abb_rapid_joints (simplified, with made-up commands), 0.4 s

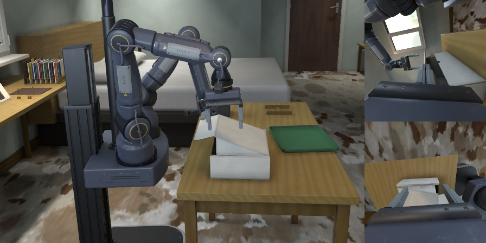R joints -26 1 -37 99 -20 73 -90, 384 -354 207, 6 -1 -100, -99 13 -6, 90. L joints -21 44 -23 125 85 87 -91, 330 -43 135, -13 -99 0, 27 -3 -96, 2. Torso joints 381. Base. Camera 256 -1703 643, -1 96 -30, 100 0 -4
T_ROB_R: MoveAbsJ [-26.5,1.4,-37.3,98.7,-19.7,73.4,-89.7], v10, fine, tool0;
T_ROB_R: g_MoveTo 90.5;
T_ROB_L: MoveAbsJ [-20.8,44.2,-23.0,125.0,85.4,86.6,-91.3], v10, fine, tool0;
T_ROB_L: g_MoveTo 1.8;
Set_torso [380.8];
Set_base [0.0,0.0,0.0];

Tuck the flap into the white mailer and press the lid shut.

T_ROB_R: MoveAbsJ [-31.3,-4.3,-31.6,100.3,-23.7,76.9,-79.8], v150, fine, tool0;
T_ROB_L: MoveAbsJ [-21.7,43.4,-23.5,122.1,85.5,87.3,-101.7], v50, fine, tool0;
T_ROB_L: g_MoveTo 0.5;
Set_torso [379.6];
